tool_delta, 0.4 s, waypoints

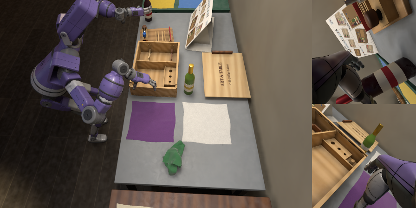R -114 1052 836, 0 100 0, 99 0 10, 96, tips 15 -12 123, 21 106 124, 4 106 125, -13 107 122. L -135 1069 1628, 44 14 89, -90 0 44, 90, tips 15 5 125, 21 -99 125, 4 -101 125, -12 -101 122. Base. Camera 1202, -4 83 56, 100 4 0

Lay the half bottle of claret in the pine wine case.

R500500500 L522499537500500500492t500495501i500504500m500503500r500506500
